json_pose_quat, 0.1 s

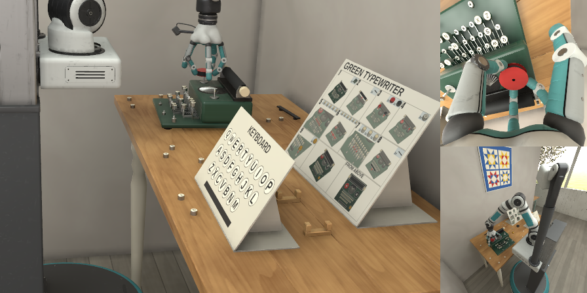R 471 227 124, 0 0 -100, 98 20 0, 48, tips 0 -32 146, 89 -29 145, 19 26 146, -19 26 146, -100 -33 140. Base. Camera -56 -1742 580, 27 90 -33, 96 -27 7
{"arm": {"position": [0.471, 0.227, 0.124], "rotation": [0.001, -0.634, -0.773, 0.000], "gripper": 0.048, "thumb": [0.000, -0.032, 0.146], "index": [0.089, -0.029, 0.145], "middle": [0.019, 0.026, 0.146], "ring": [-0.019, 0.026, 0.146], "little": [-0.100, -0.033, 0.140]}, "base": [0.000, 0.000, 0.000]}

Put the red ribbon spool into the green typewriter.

{"arm": {"position": [0.471, 0.226, 0.113], "gripper": 0.033, "thumb": [0.000, -0.022, 0.142], "middle": [0.014, 0.019, 0.143], "ring": [-0.014, 0.019, 0.143], "little": [-0.101, -0.032, 0.140]}}
